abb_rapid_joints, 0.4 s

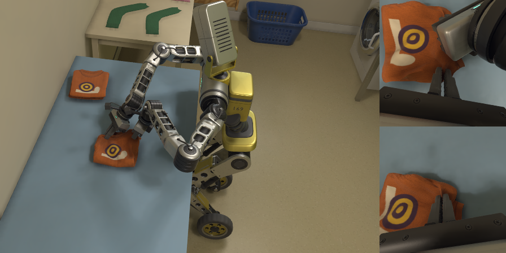R joints 103 -18 -112 66 -103 50 68, 507 223 26, 53 32 -78, 48 -88 -3, 4. L joints 118 73 -109 136 84 -75 49, 376 238 67, 37 -9 -93, -25 -97 0, 7. Torso joints 241. Base. Camera 179 1479 1368, -2 -72 -70, -99 -7 10
T_ROB_R: MoveAbsJ [103.2,-18.3,-112.1,65.9,-103.1,49.7,68.3], vmax, fine, tool0;
T_ROB_R: g_MoveTo 3.6;
T_ROB_L: MoveAbsJ [117.6,73.1,-108.7,135.9,84.4,-75.0,49.5], vmax, fine, tool0;
T_ROB_L: g_MoveTo 7.2;
Set_torso [240.9];
Set_base [0.0,0.0,0.0];

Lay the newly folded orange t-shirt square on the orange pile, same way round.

T_ROB_R: MoveAbsJ [104.0,-15.2,-112.5,69.9,-104.1,49.4,69.4], vmax, fine, tool0;
T_ROB_R: g_MoveTo 1.1;
T_ROB_L: MoveAbsJ [117.8,69.3,-108.9,136.1,84.3,-74.4,53.4], vmax, fine, tool0;
T_ROB_L: g_MoveTo 7.1;
Set_base [0.0,0.1,0.0];
